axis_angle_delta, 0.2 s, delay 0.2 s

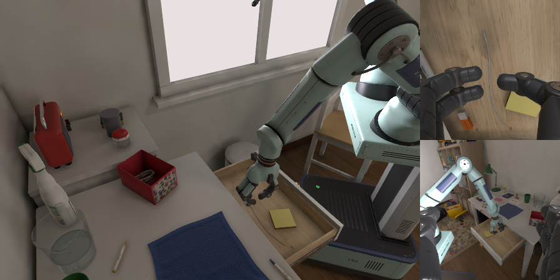R 548 -87 644, -13 97 -21, 98 10 -16, 152, tips 0 -92 177, 15 90 178, -15 90 178. L 509 436 61, 9 6 -99, -79 -61 -11, 20, tips 0 22 159, 15 -20 160, -15 -21 160. Camera 491 1065 787, 23 -77 -60, -96 -27 -2

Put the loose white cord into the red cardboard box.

right position: 0.0 0.0 0.0
left position: 0.0 0.0 -1.0; rotation: -0.17 0.31 -0.93 6.2; gripper: 2.0; thumb: 0.0 0.1 0.0; index: 0.0 0.0 0.0; middle: 0.0 0.0 0.0
